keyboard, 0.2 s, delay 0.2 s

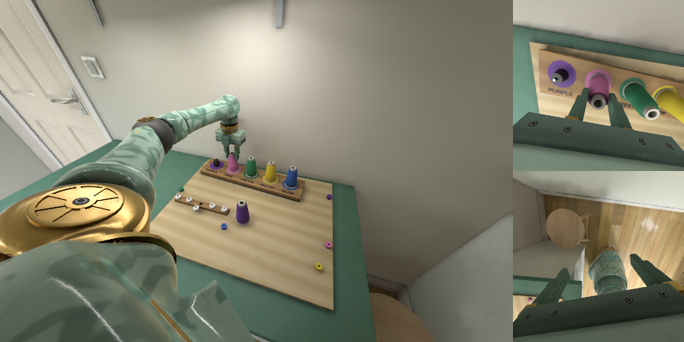R 446 326 -123, 0 100 -1, 3 -1 -100, 110. L -103 436 638, -1 100 0, 93 1 -38, 34. Base. Head 48 39. Camera 545, 0 63 78, 100 0 0

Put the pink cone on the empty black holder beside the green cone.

L> z15
